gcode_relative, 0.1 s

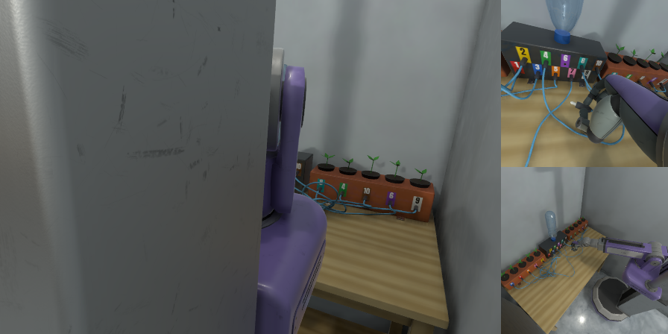R 653 160 106, 11 32 -94, 87 -50 -7, 0, tips 17 37 105, 20 56 102, 7 33 70, -8 28 64, -17 31 56. Base. Camera -294 -174 444, 89 35 -30, 38 -92 5

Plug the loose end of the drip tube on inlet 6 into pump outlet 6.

G91 G1 X8.3 Y5.1 Z-1.0 A0.1 B-0.2 C-7.5 S0.0
